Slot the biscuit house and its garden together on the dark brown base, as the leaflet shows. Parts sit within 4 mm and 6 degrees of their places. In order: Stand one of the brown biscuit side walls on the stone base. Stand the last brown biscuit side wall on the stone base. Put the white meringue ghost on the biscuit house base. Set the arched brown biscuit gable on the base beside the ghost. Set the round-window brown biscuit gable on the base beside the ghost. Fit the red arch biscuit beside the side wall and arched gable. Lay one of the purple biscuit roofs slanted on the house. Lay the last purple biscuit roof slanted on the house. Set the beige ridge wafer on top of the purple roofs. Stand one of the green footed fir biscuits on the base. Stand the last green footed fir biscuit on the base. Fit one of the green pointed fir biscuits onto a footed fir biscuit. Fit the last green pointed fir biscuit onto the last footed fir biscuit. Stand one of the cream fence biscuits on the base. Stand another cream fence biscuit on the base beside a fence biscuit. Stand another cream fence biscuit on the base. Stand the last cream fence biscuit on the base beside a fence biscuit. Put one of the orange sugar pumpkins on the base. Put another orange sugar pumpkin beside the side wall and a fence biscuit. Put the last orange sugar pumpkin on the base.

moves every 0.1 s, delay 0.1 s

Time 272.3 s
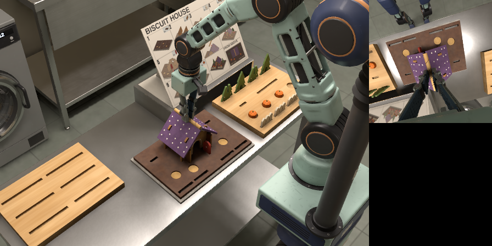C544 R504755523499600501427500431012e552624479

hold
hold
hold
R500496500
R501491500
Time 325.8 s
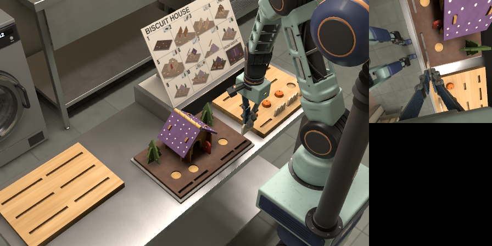C544 R553768527501600501429500571007e559622481

R462500462
R462500462
R461500462
R461500462
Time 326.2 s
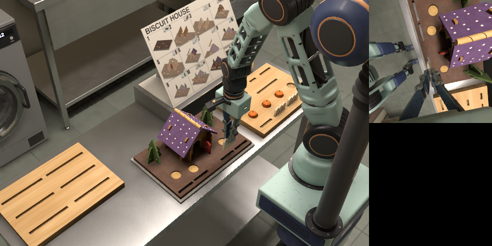C544 R536768510501600501430500572007e554621470

R461500463499501501500
R461500463
R462502463e485506475
R462504464e483508476
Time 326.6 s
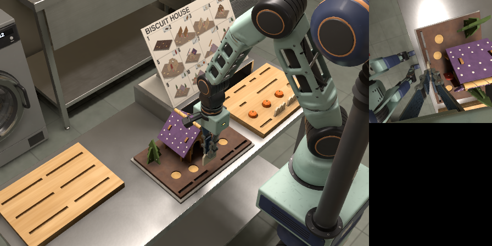C544 R519768493501600501431500572007e549622459

R466510467e481510482
R472517473e479513488
R483518484500501501500e482512496
R493515492
